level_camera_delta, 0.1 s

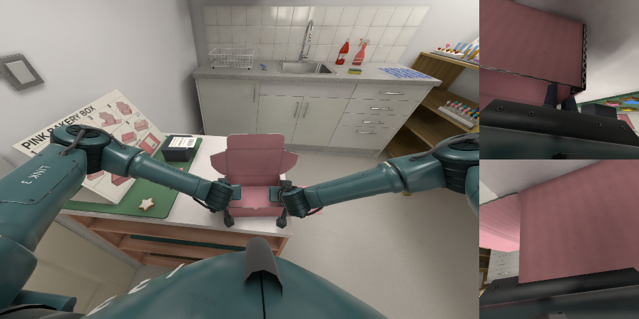R 154 510 370, 4 72 69, -100 1 6, 2. L -53 499 361, -1 78 63, -100 1 -3, 9. Base. Head 6 43. Camera 535, 0 68 73, 100 0 0

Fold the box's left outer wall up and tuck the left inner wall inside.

R499504502503499499499 L499527500498500500498 B500500500
